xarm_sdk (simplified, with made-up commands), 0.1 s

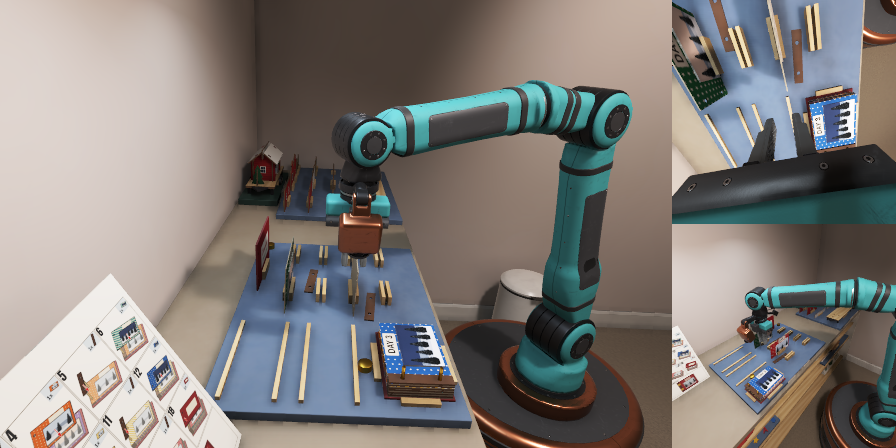R 270 -628 169, 1 1 -100, 8 100 1, 24. Base. Camera 969 -741 532, -92 10 -38, 9 99 5
arm.set_servo_cartesian([270.1, -627.5, 169.0, 179.7, 0.5, 175.2])
arm.set_gripper_position(182)
base.move(0.0, 0.0, 0.0)

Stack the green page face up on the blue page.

arm.set_servo_cartesian([218.6, -672.0, 168.4, 179.9, 0.1, 175.3])
base.move(-0.1, -0.1, 0.0)
